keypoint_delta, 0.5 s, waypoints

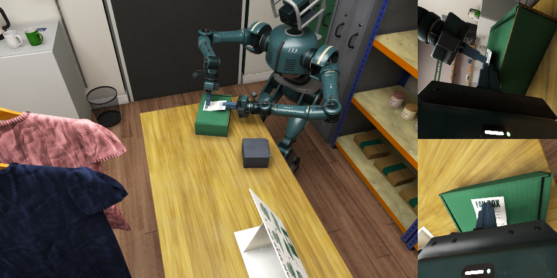R -23 995 1276, -14 93 -33, 13 35 93, 0. L 66 995 1260, -93 14 34, 14 99 -3, 0. Base. Camera 1884, -1 70 71, 100 2 0

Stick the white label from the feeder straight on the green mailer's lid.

R500506499500500502500500502 L501497500503522499497479500 B500500500
